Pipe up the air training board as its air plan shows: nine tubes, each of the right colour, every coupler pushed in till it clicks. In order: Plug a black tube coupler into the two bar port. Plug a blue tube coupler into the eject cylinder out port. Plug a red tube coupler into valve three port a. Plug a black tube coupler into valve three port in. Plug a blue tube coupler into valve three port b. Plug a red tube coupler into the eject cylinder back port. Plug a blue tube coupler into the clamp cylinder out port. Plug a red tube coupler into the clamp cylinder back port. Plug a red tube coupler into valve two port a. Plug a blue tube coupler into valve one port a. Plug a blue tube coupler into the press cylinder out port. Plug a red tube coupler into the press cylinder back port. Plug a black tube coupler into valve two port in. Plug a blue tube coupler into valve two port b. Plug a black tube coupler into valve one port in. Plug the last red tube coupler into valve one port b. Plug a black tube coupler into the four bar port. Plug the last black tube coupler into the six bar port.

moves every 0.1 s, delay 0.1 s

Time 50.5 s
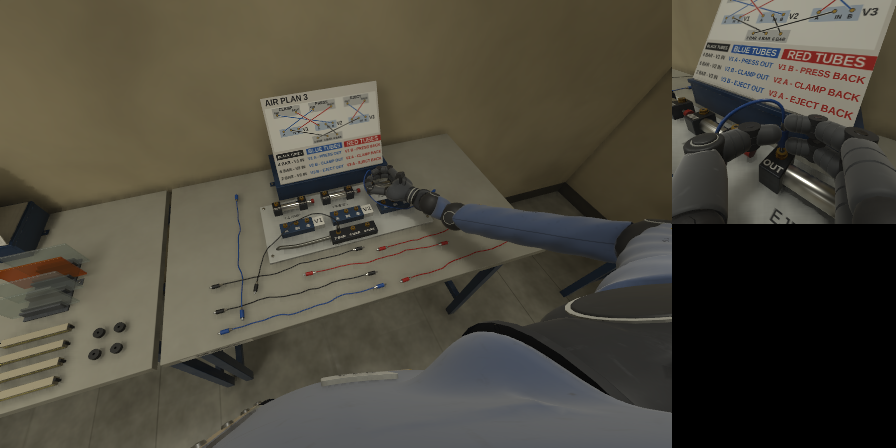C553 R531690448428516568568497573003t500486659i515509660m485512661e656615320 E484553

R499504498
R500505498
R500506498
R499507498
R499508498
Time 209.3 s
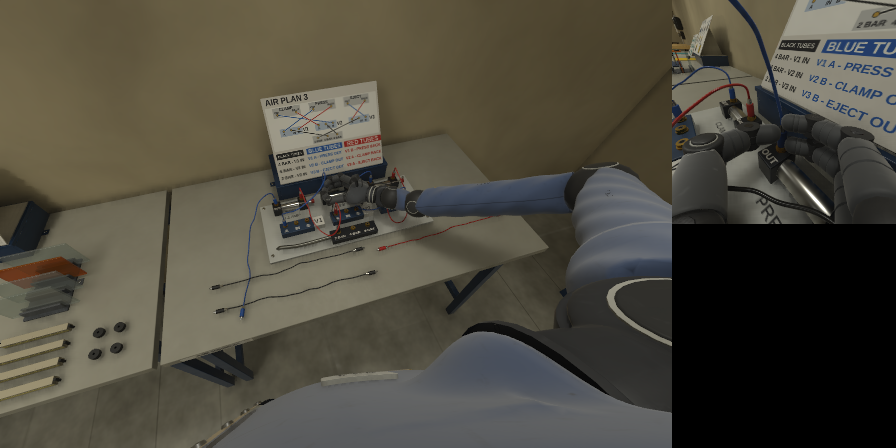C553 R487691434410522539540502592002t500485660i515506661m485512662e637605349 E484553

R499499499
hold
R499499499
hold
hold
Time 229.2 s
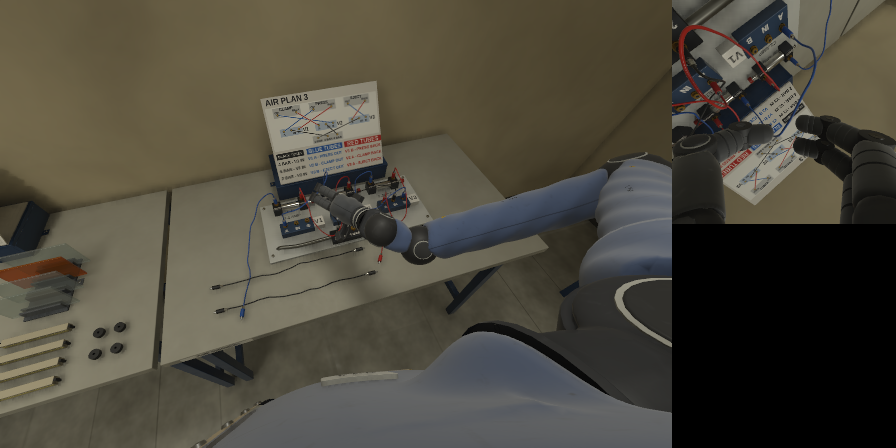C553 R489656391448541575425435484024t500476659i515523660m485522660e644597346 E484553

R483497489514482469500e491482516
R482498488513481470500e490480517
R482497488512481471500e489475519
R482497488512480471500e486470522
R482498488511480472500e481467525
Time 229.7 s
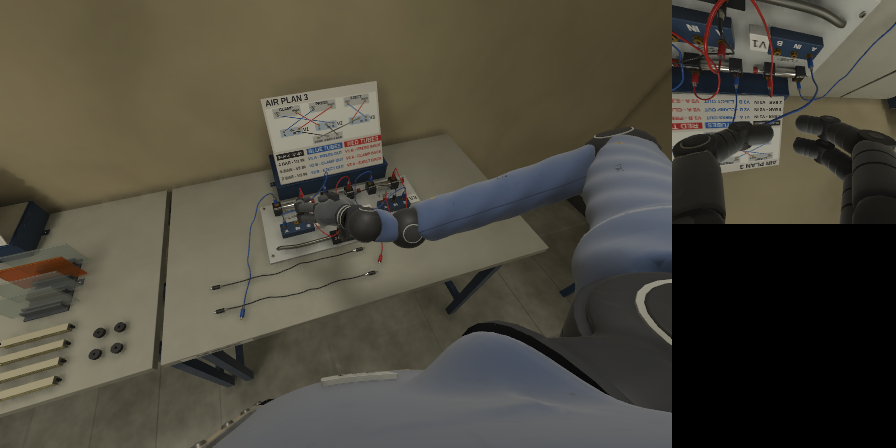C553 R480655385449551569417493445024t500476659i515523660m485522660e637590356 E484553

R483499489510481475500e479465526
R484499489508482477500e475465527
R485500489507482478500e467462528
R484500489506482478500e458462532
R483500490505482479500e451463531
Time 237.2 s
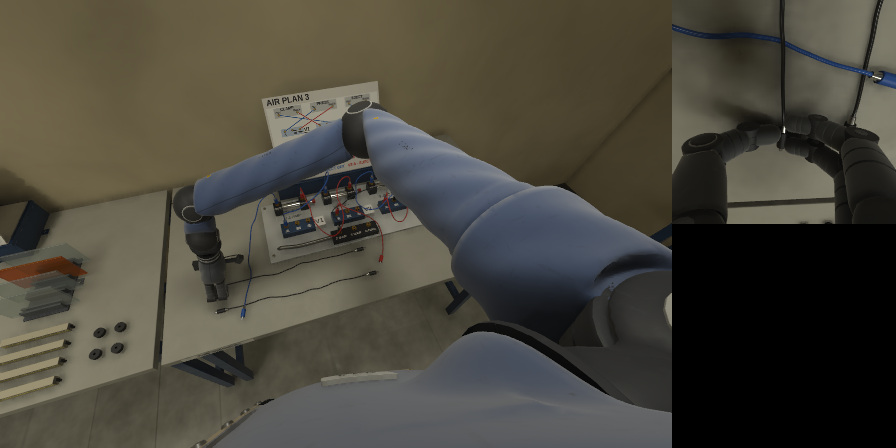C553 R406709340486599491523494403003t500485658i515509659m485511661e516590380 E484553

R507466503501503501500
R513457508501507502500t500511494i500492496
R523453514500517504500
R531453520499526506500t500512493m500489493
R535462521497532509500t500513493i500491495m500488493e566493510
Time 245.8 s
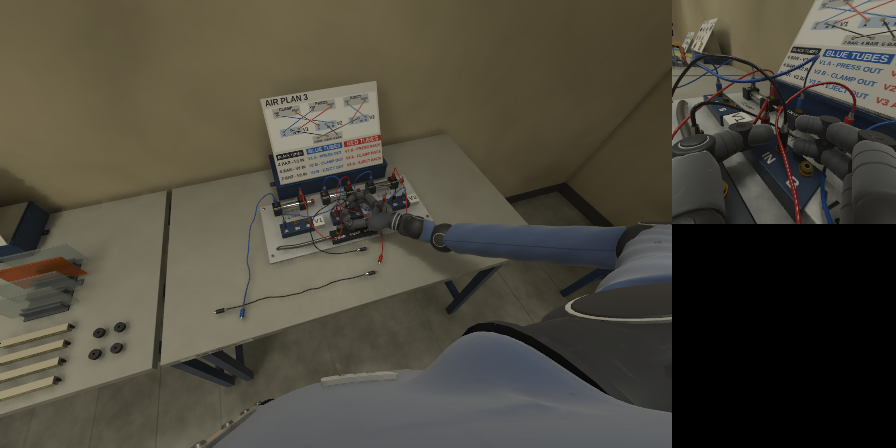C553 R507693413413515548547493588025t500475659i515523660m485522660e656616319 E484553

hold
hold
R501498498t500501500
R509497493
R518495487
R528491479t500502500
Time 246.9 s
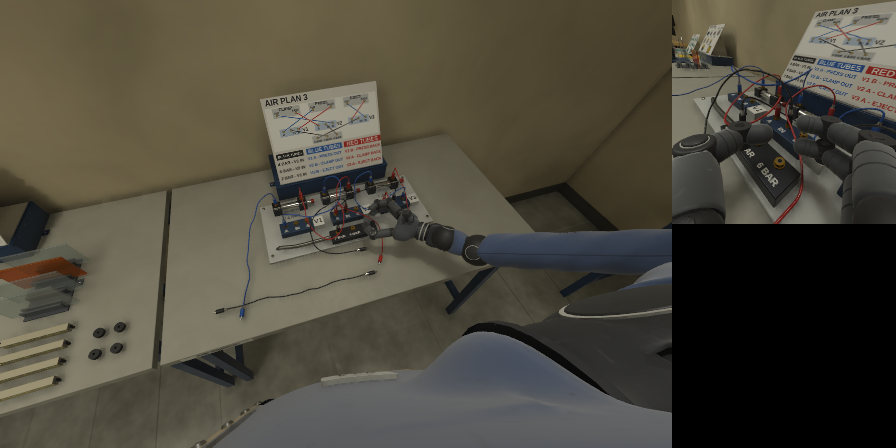C553 R527686396414516548547493588025t500475659i515523660m485523660e671598308 E484553

R478461474512495488500
R461474470519492481500
R458486471523490477500
R463491475525489476500
R468494478525487475500
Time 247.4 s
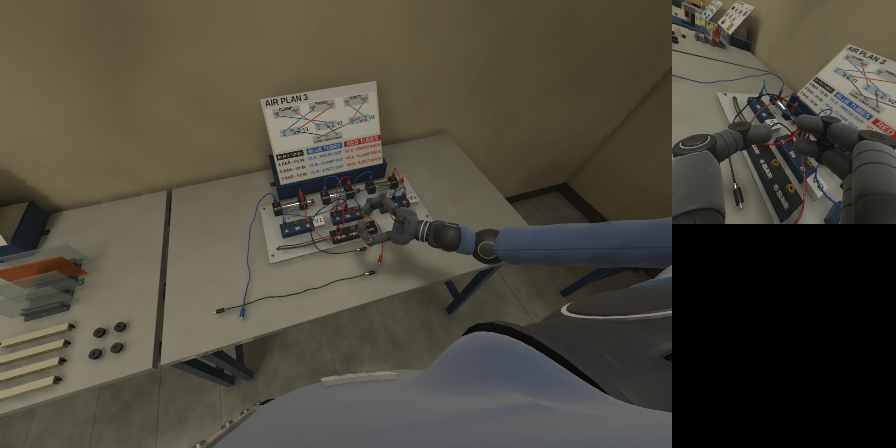C553 R516670381415526545532459585025t500475659i515523660m485523660e675588308 E484553

R471496479525485475500
R473497481524484476500e492502515
R475497482524483476500
R475496483523481477500
R476497483523480477500
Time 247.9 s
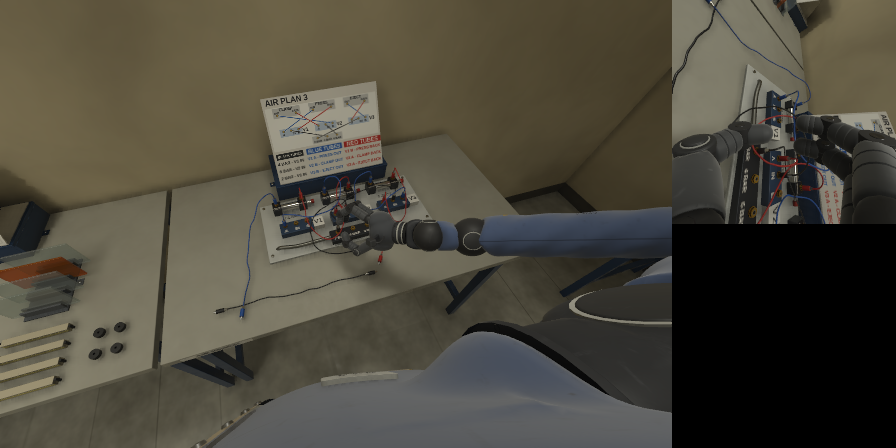C553 R501669371419544539483419556025t500475659i515523660m485523660e670591315 E484553

R477498485522480478500
R477498485521478478500
R477498485521477478500
R478498485520476479500
R478498485519475480500e472504535
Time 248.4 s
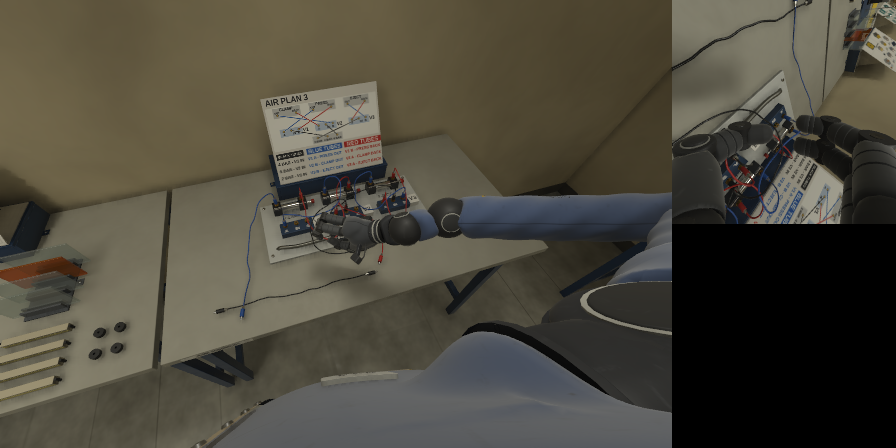C553 R488669362427561531436423503025t500476659i515523660m485523660e660598327 E484553

R479498486519474481500e467502537
R478499486518473481500e463502540
R478500485516472481500e458501543
R477499486516471482500e453498544
R478500486515471483500e450495543
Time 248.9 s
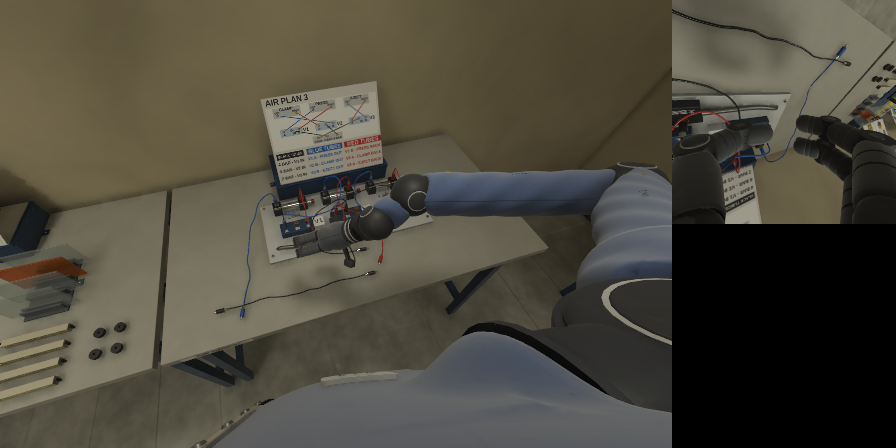C553 R477669354438575522429457444025t500476659i515523660m485523660e641601347 E484553

R478500485514470483500e447493543
R478500485513469484500e444491540
R477501485512468485500e443489537
R477502485511467485500
R476502484510467486500
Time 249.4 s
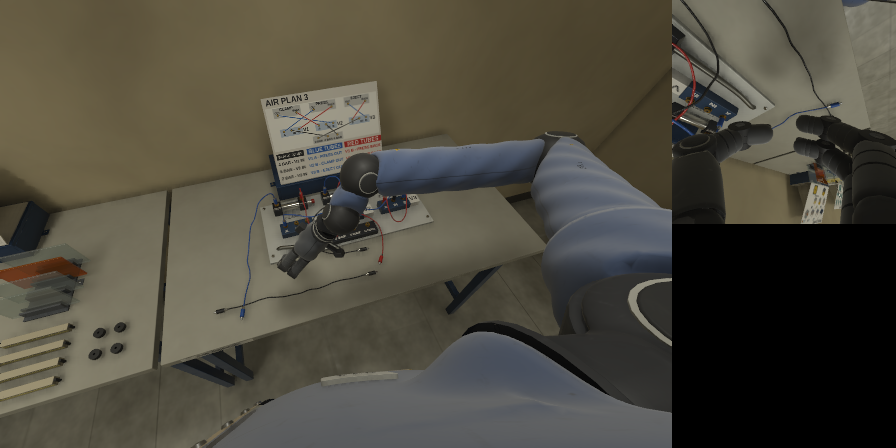C553 R467670347451586512469495405025t500476659i515523660m485523660e613598369 E484553

R475503484509466487500
R475504483508465488500
R475504483507465488500
R474505482506465489500e443488517
R473507482505464491500
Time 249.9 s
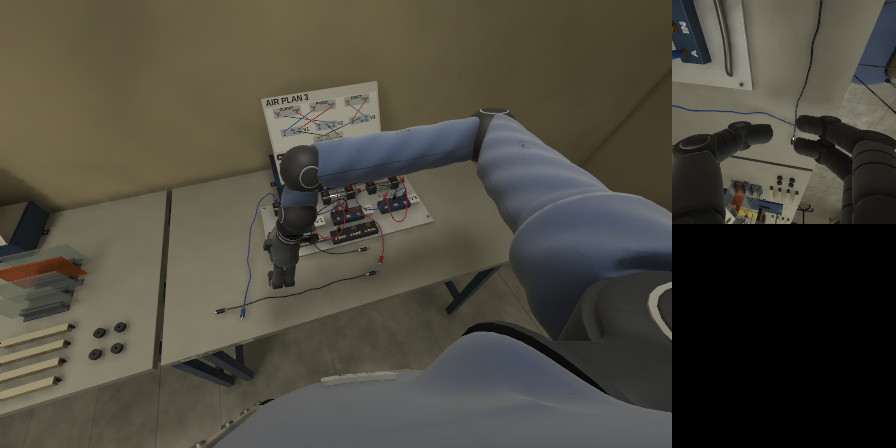C553 R455672339467594501535513407025t500476659i515523660m485523660e580594382 E484553

R472510481504464492500
R470513480503464492500e442495505
R467519477502464493500e437479507
R466524477500466495500e434463506
R469530480499473496500e439465502
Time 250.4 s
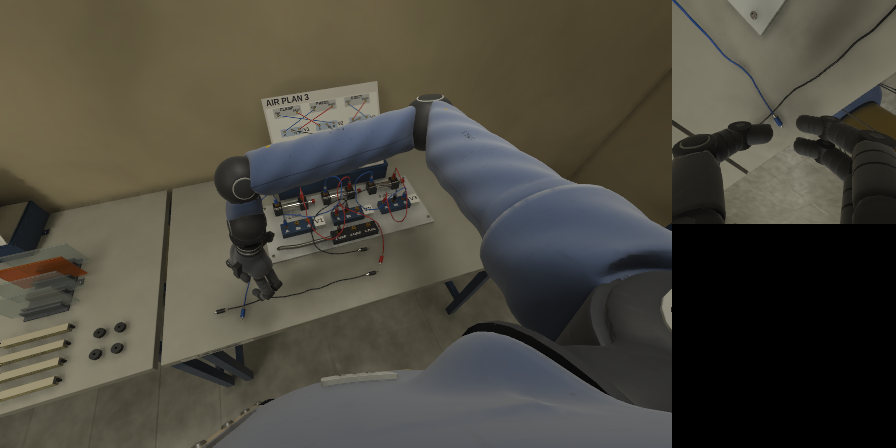C553 R439680328484598490587509452025t500476659i515523660m485523660e547587386 E484553

R475533484499481498500e455487496
R484533488500490500500e476511493
R491530492500497500500e491520494
R496524496e497518495
R498517497e501513497
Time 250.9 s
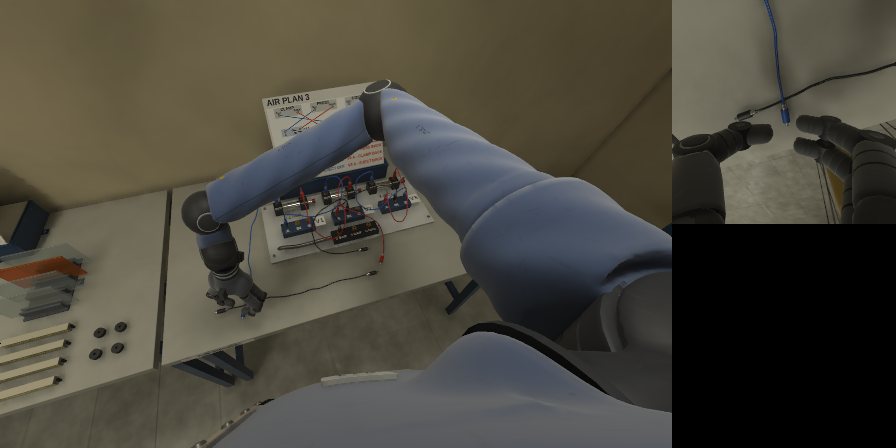C553 R429698320493599486598504482025t500476659i515523660m485523660e525583385 E484553

R498509498
hold
hold
R500499499
hold
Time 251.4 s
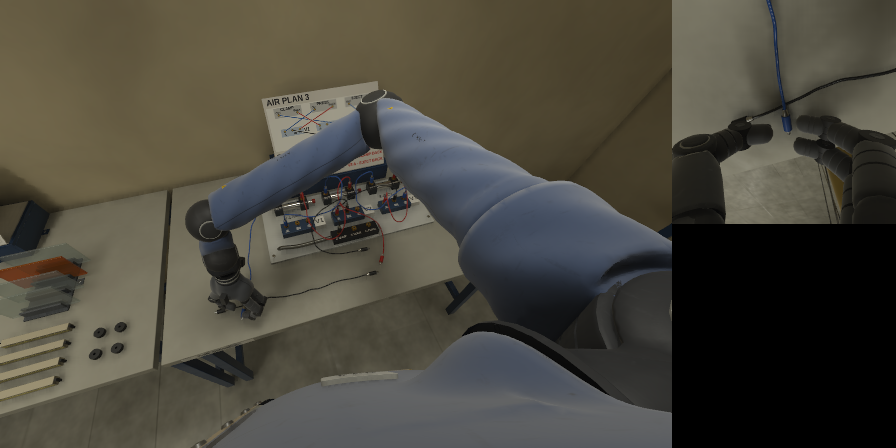C553 R428703320493599486598505482025t500476659i515523660m485523660e524586384 E484553

hold
hold
R500500499
hold
hold
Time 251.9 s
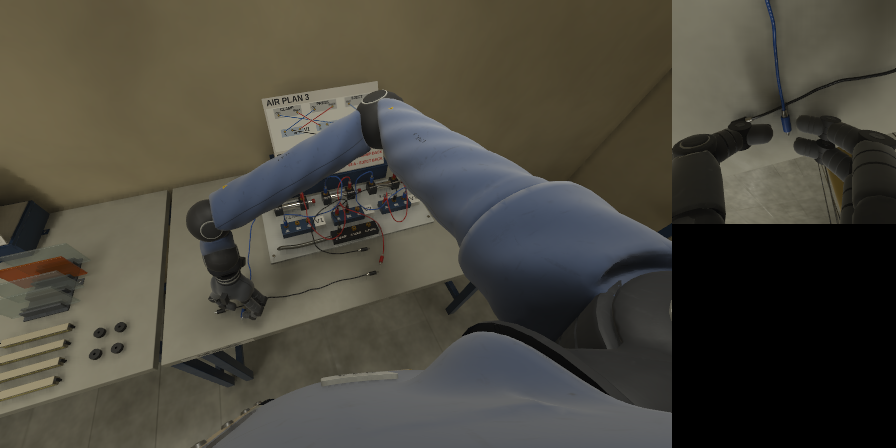C553 R428703320493599486598505482025t500476659i515523660m485523660e524586384 E484553

hold
R500500499500499500500
R500502499
R500503500500498499500
R500504501499497498500
R500504502499496498500
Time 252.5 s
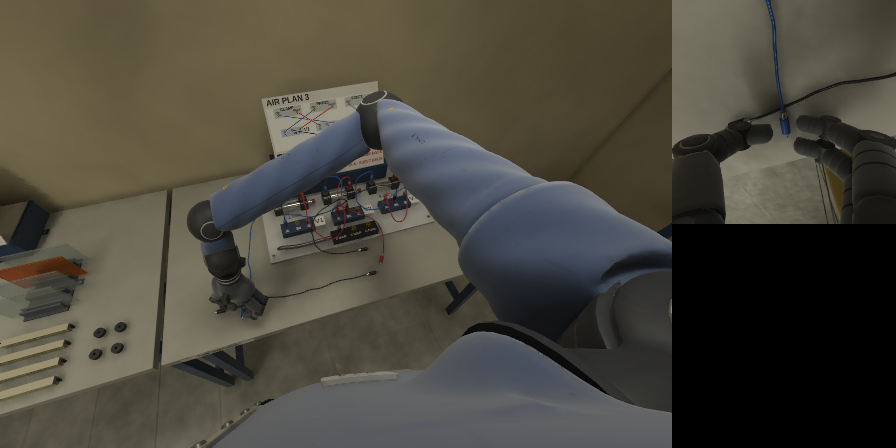C553 R428704320494599485599504484025t500476659i515523660m485523660e524587383 E484553

R501503502500496498500
R501503501500497498500
R500504500
R499504500
R499504499
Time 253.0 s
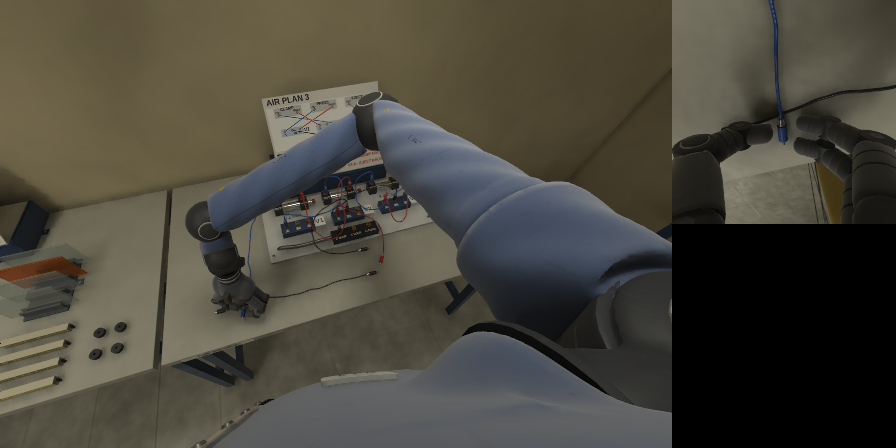C553 R429707322497599484599501489025t500476659i515523660m485523660e522587383 E484553

R500504499
R500504499
R499504499
R499499499
Ri500500501
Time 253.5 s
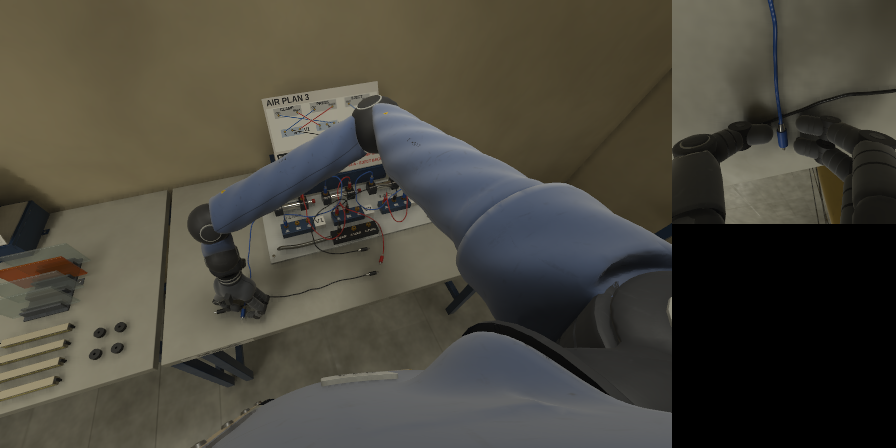C553 R429709322497599484599501489025t500476659i515522659m485523660e521588383 E484553

hold
hold
hold
hold
Rt500501500i500499500m500499500
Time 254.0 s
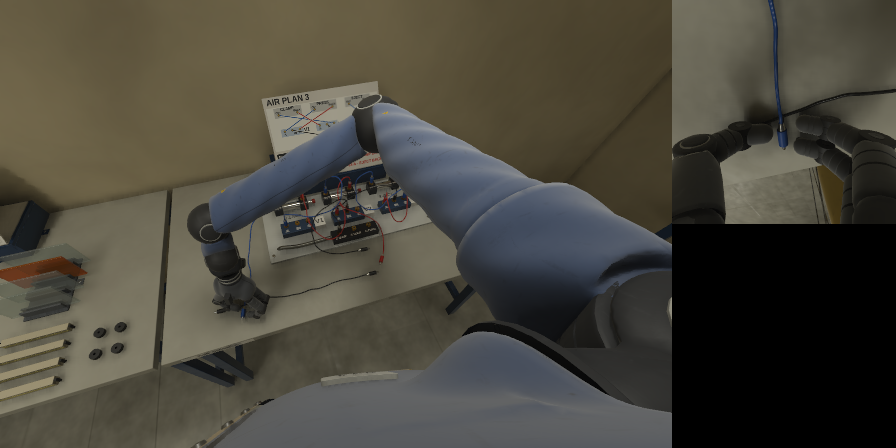C553 R429709322497599484599501489025t500476659i515523660m485523660e522588383 E484553

Rt500505500i500495500m500495500
hold
Rt500504500i500495500m500495500
Rt500503500i500495500m500495500
Rt500503500i500495500m500495500
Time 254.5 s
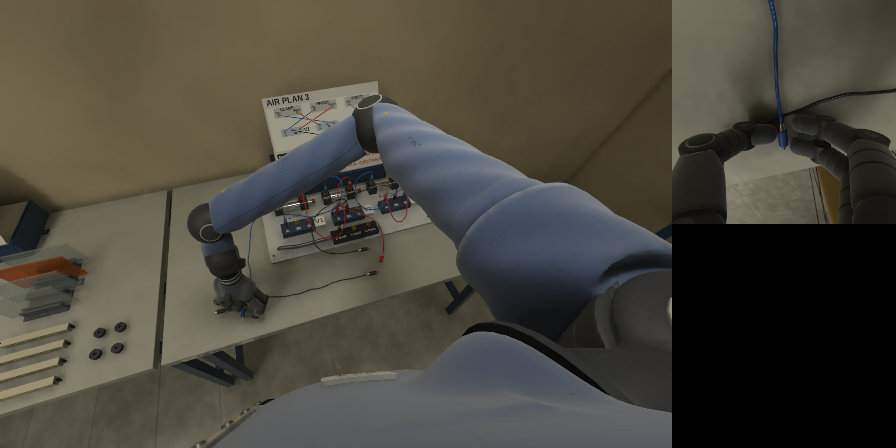C553 R429709322497599484599501489015t500481659i515517660m485518660e522588383 E484553

Rt500504500i500495500m500495500
Rt500504500i500495500m500495500
Rt500504500i500495500m500495500
R500500499t500499500i500495500m500500499
R500501499t500499499i500494499m500500499
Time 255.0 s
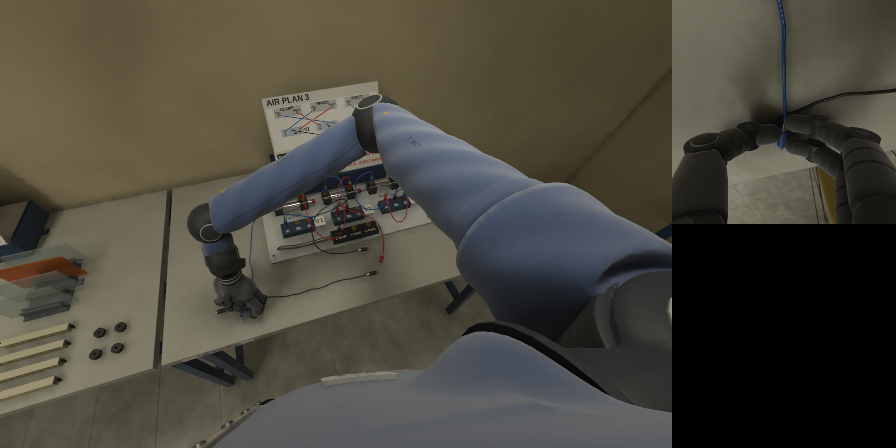C553 R429708322497599484599501489005t500485660i515511661m485512661e522588383 E484553

Rt500501499i500499499m500498499
R499501499t500505498i500498499m500496499
Ri500499499
Ri500498499
hold
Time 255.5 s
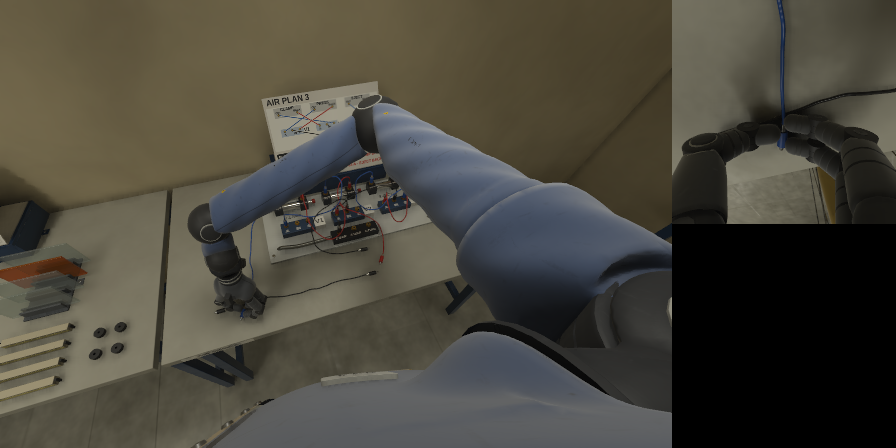C553 R429709322497599484599501489004t500484659i515509660m485512660e522588383 E484553

hold
R499502499
hold
R500501498
hold
hold
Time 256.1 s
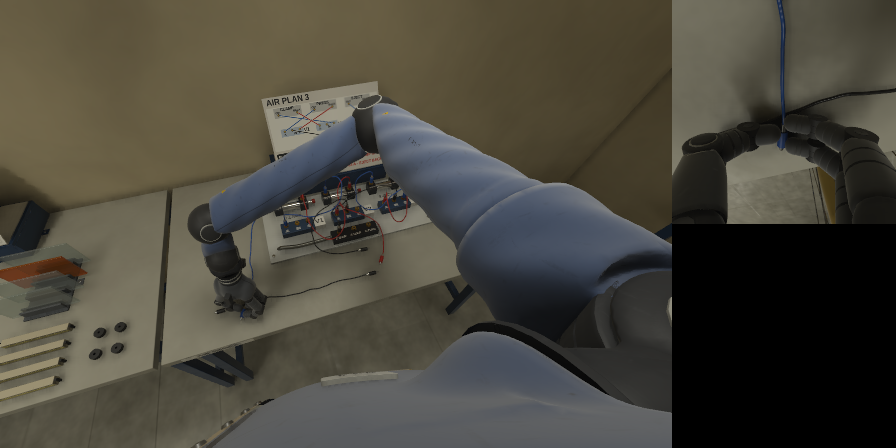C553 R429709322497599484599501489004t500484659i515509660m485512660e522588383 E484553

hold
R500488499
R501476501
R504463504501503500500
R508455507501508500500t500505498i500497498m500495498
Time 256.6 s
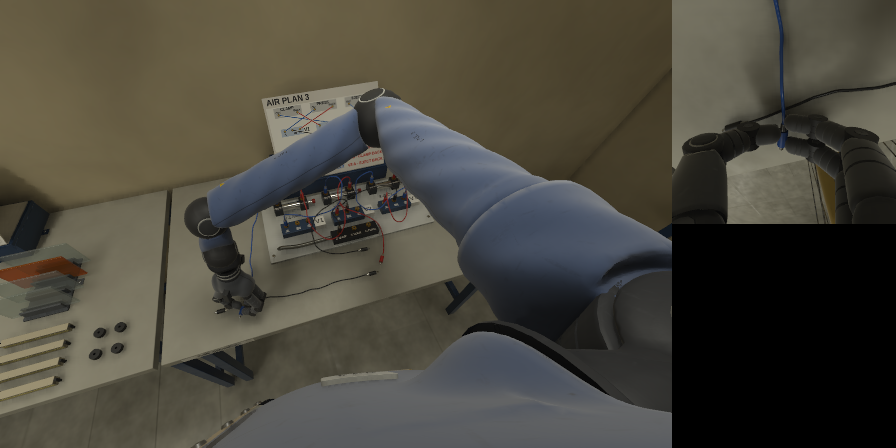C553 R430702322497599485599501488004t500485659i515510660m485512661e523585384 E484553

R513449513502518501500
R518448517503528501500t500506497i500496498m500494497
R520454518503534503500
R519462519503537504500t500507496i500495497m500493496e539481507
R519471519502538505500e540486505
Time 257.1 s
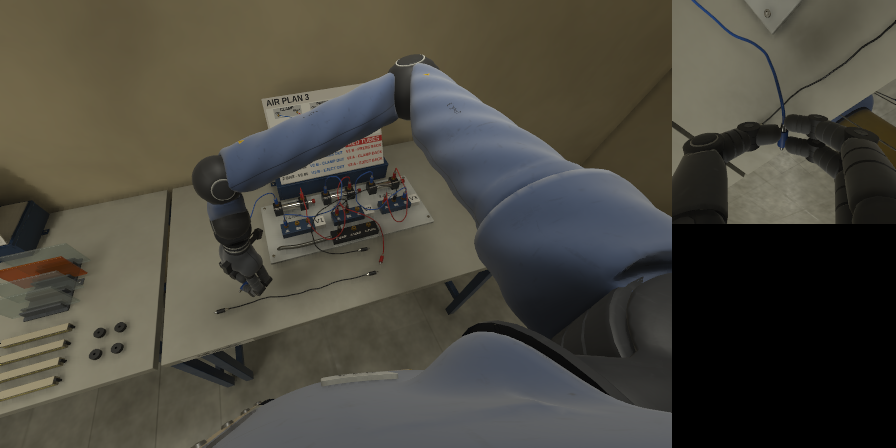C553 R438676331487599493583507445004t500485659i515509660m485512661e538571389 E484553

R518475518501538506500e540485504
R519479518500538507500t500508495i500494497m500492496e537475503
R519482517499537508500e539478502
R518485517498536510500e545493499
R518487517498535511500t500510494i500493496m500491495e546502497
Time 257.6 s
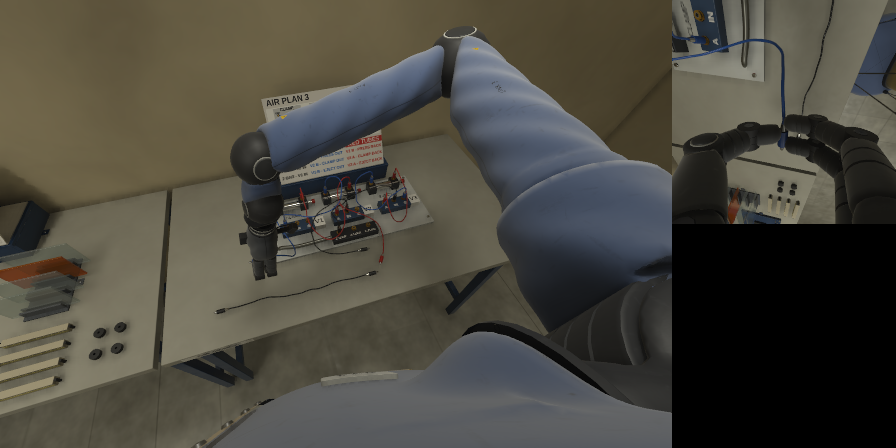C553 R448665342474596508525514404003t500485659i515509660m485512661e558560391 E484553

R517489516497533511500
R516491514496531511500
R516493514495531512500t500511493i500492495m500490494e548521490
R516493515494532514500
R518494516494534516500
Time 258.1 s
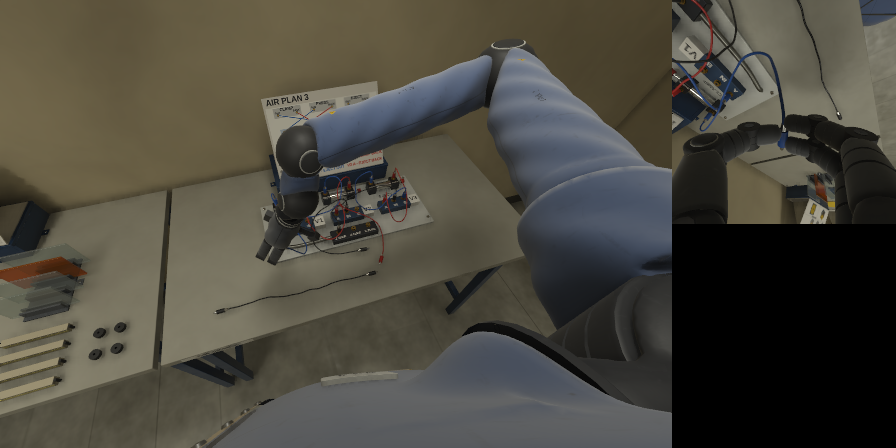C553 R457660352462590520462504408003t500485659i515509660m485512661e580564388 E484553

R518494516493534517500t500512493i500491495m500488494
R517495516492532518500
R517496516491531519500t500513492i500490494m500488493e559520473
R518497516490531520500
R518497516489530521500t500514491i500489494m500487493
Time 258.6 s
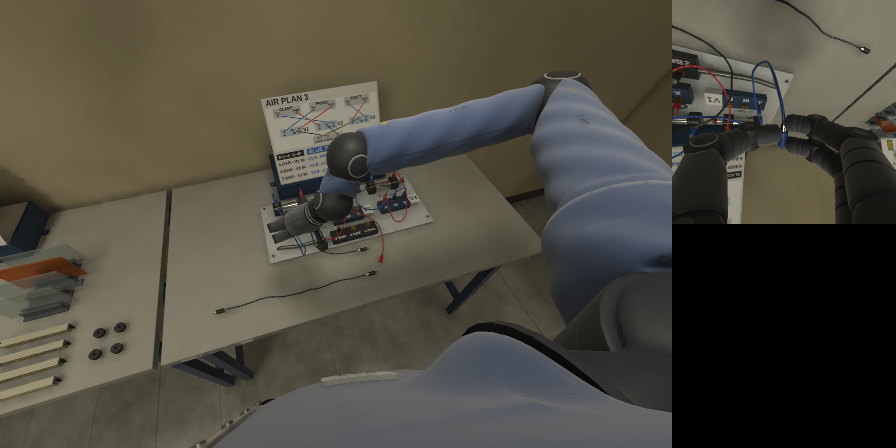C553 R467657362451580534418471450003t500485659i515509660m485512661e607574379 E484553

R517497516489529522500
R517498516488528523500
R517499516488526524500e560521451
R518499517487526525500
R519499518486525526500
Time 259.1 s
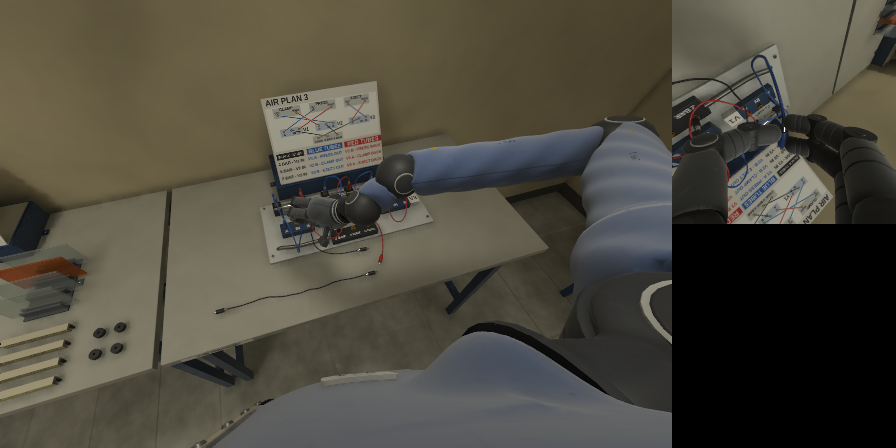C553 R476657373442568545426433507003t500485659i515509660m485512661e634586360 E484553

R518500518486524527500
R518501518486522528500
R519502519486521529500
R519503520486520529500e525505468
R520503521485520530500
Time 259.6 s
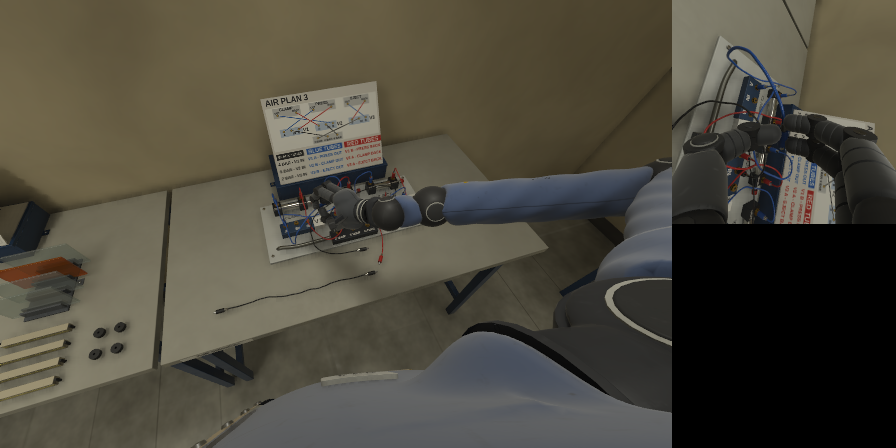C553 R486657384435552555478418553003t500485659i515509660m485512661e654593338 E484553

R520504522484518530500
R521506522484516530500
R523508523483515531500
R525511525483514532500
R527515528483513532500e506507487
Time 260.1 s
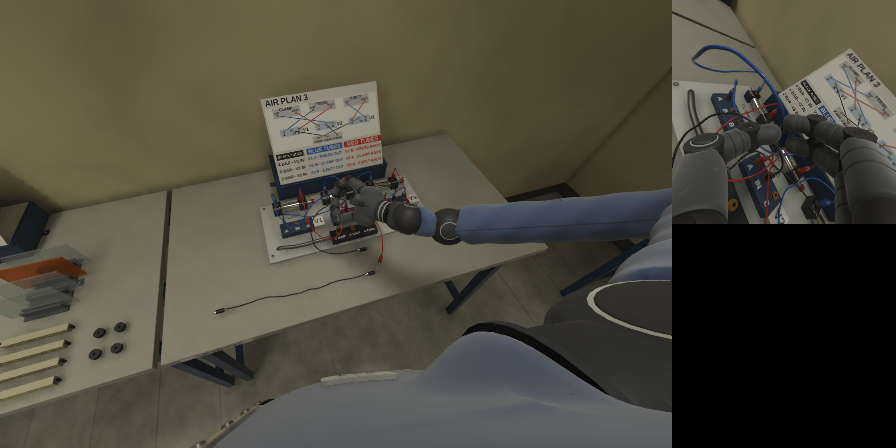C553 R499661397430534562540446574003t500485659i515509660m485512661e662594327 E484553

R529521531483512531500e502509491
R528526530485509527500e499512494
R525531526489506520500
R519533520494504513500
R512531513498502506500
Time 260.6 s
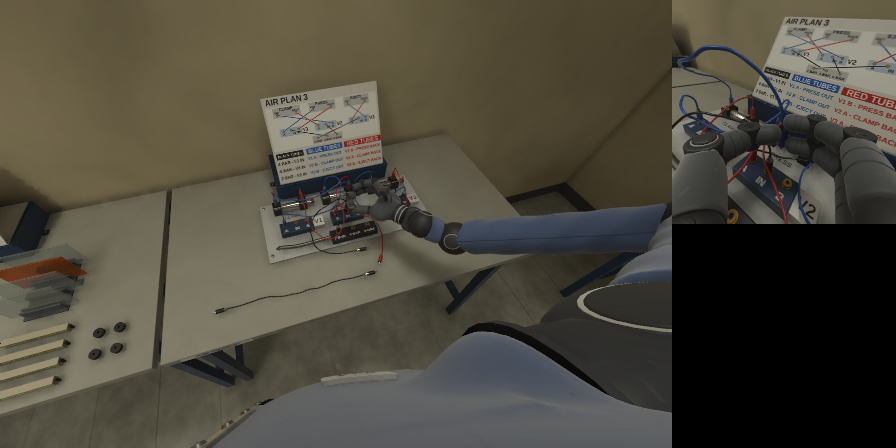C553 R514674413428518567567494574003t500485659i515509661m485512661e663600322 E484553

R506526506499501502500
R502519502
R501512500
hold
R499499498
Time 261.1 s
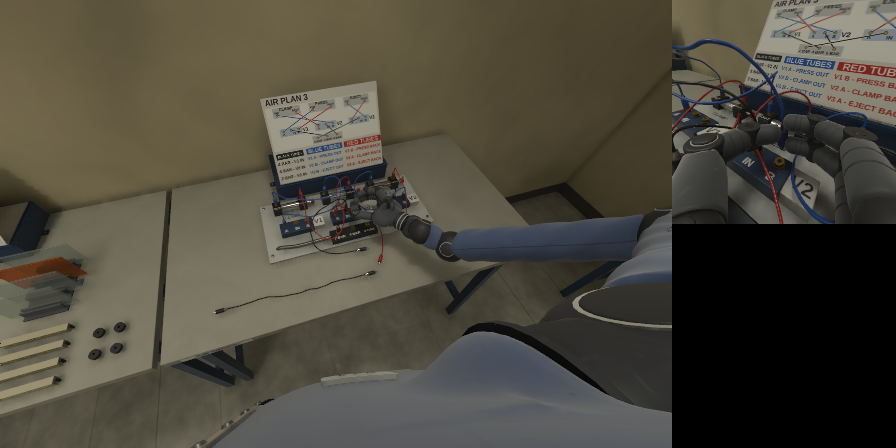C553 R517686416428516568568498573003t500485659i515509661m485512661e660607322 E484553

hold
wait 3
R498498499
hold
hold
hold
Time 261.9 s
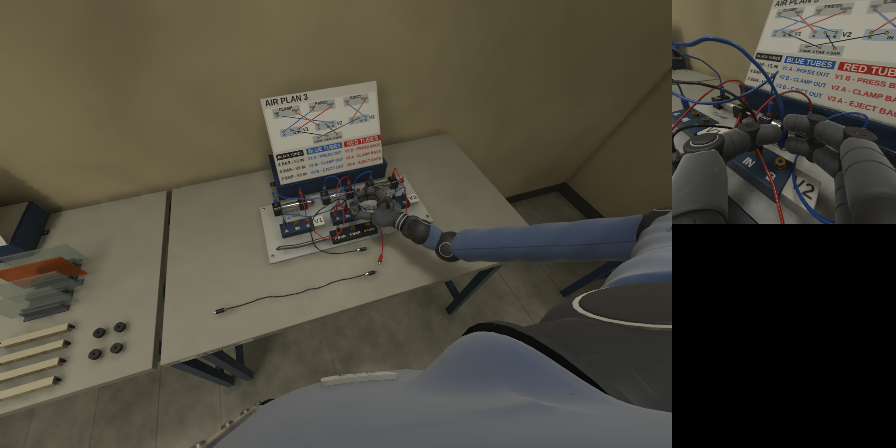C553 R516686416428516568568498573003t500485659i515509661m485512661e659607322 E484553

R499500498
R500502498
R500503498
R500503499500500499500
R499503499
R500503498e499499502
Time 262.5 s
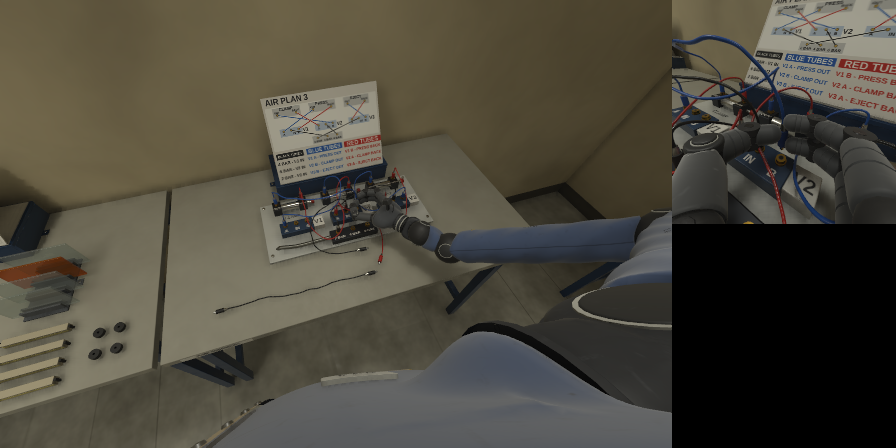C553 R516688416428517568568497573003t500485659i515509661m485512661e659608322 E484553

R500504498499500499500
R500504499
R499504499
R500503498
R500503498
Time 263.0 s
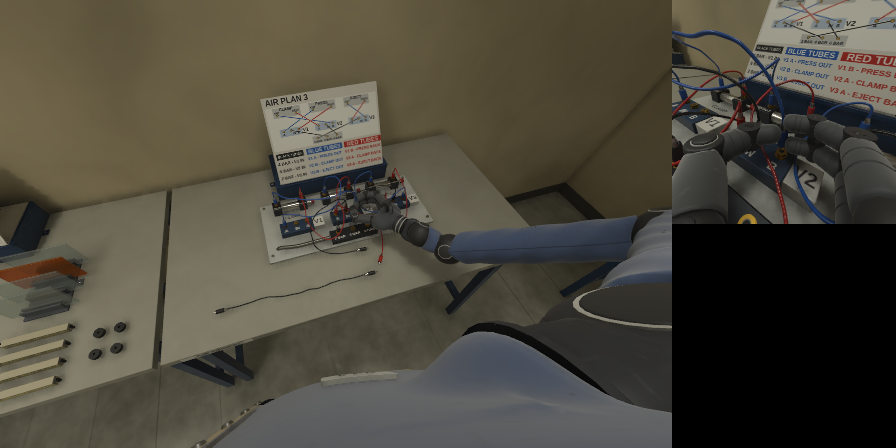C553 R516691416429518568568497573003t500485659i515509661m485512661e658608322 E484553

R499503499
R499504499t500515491i500489493m500486492
R499505499
R499506499
R500507499
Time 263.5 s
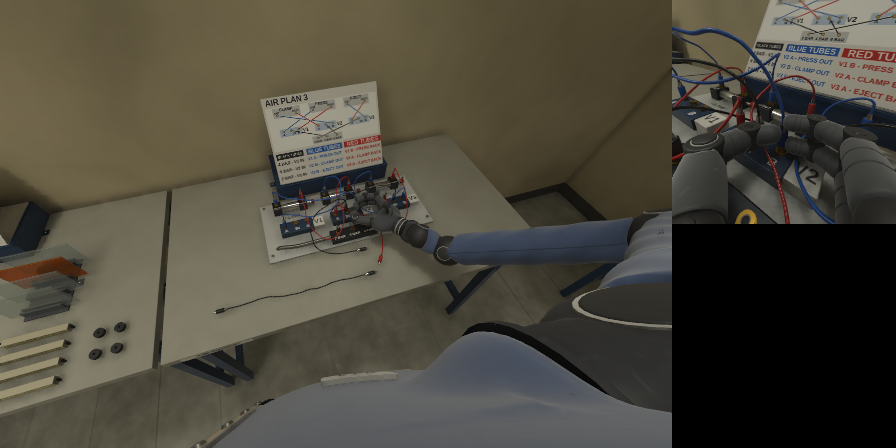C553 R516693416428518568568497573003t500485659i515509661m485513661e658610323 E484553

R499507499
R499507499
hold
R499499499500500500500
hold
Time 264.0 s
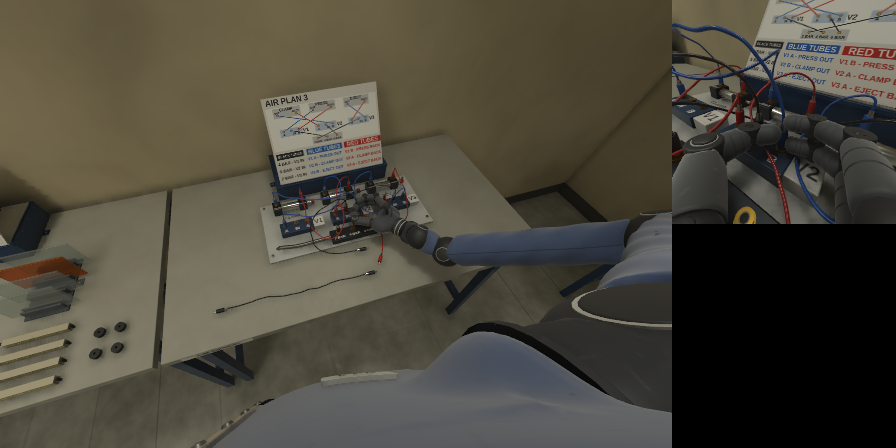C553 R516694417428518568568497573003t500485659i515509661m485512661e657611323 E484553

R499499499
hold
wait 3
Rt500510493i500494495m500491494
Rt500500497i500504498m500501497
Rt500492499i500512499m500509498
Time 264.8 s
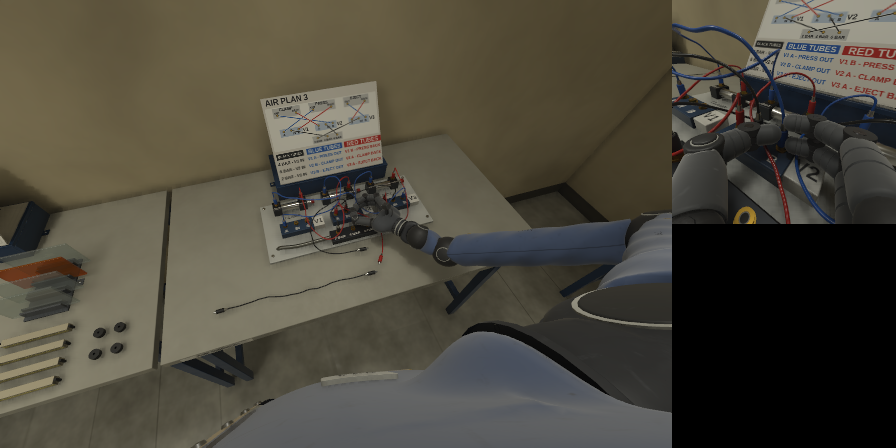C553 R517694416428518568568497573003t500485659i515509661m485512661e657611322 E484553

Rt500490500i500514500m500510499
Rt500491501i500511501m500509501
Rt500496501i500505501m500504501
Rt500499500
hold
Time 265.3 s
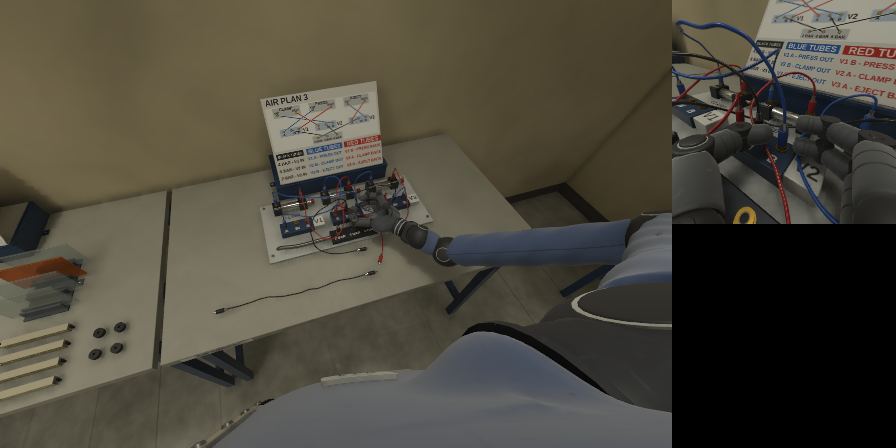C553 R516694416428518568568497573025t500475659i515523660m485522660e657611322 E484553

Rt500501500
R499497498
R500488498
R502478497
R507469491
R514464484
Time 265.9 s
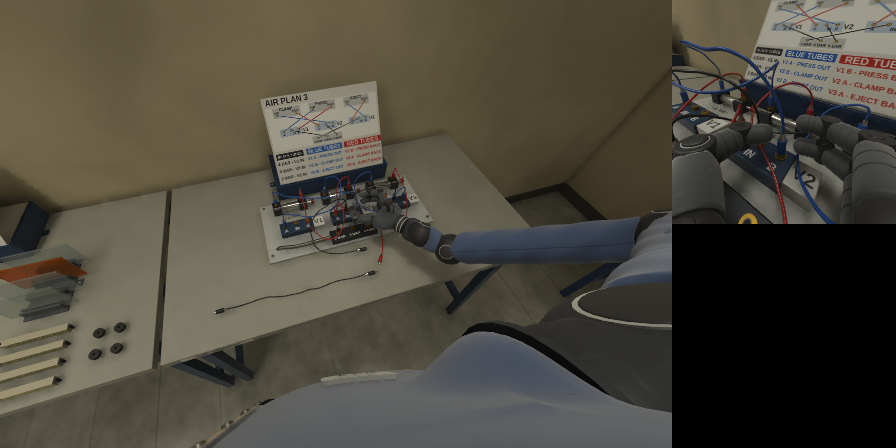C553 R517688415429518568568497573024t500476659i515523660m485523660e659608321 E484553

R527471473
R538482462e527464478
R541483458502499499500
R537477461504499497500
R521472462511497490500
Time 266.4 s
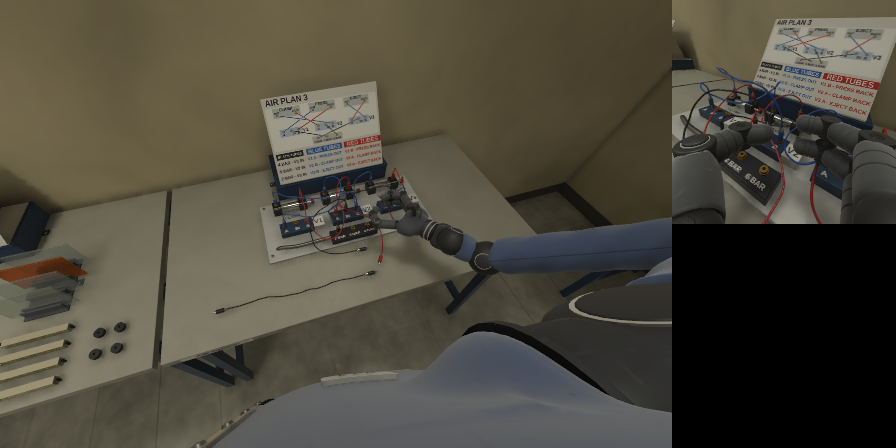C553 R535674398429518568568495573024t500476659i515523660m485523660e673590311 E484553

R501470463519495482500
R489482460523493477500
R485497457522493474500
R485503460515494470500
R486505464507494466500
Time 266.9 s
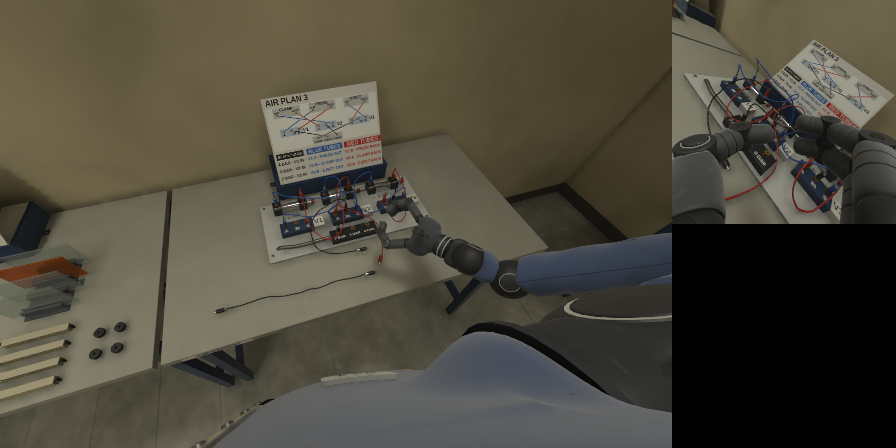C553 R534666377430524568549446569024t500476659i515523660m485523660e679579304 E484553

R487505469500494464500
R488506473495494465500
R492505480493495472500
R495504487493496481500
R495504491494497485500
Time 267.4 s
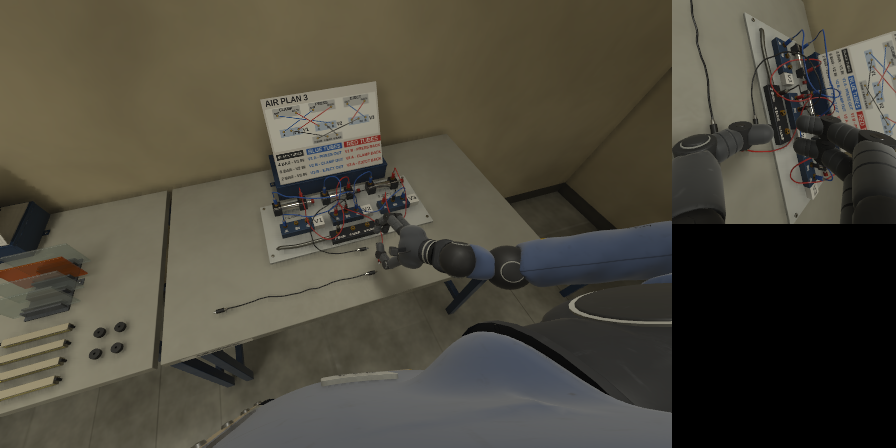C553 R529671363448561560504432573024t500476659i515523660m485523660e679576306 E484553

R495504492494497486500e491499518
R495504491493497486500
R496504493493498487500
R497505494493499488500
R497506495493498489500
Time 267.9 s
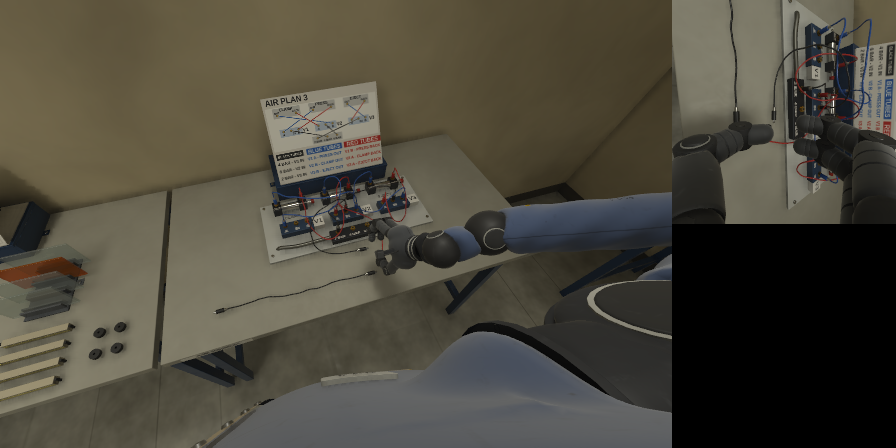C553 R527674358462578550484441579024t500476659i515523660m485523660e674579316 E484553

R497506495493498489500
R497506495493499489500
R497505496493499488500
R497506496493499488500
R497508497493500489500
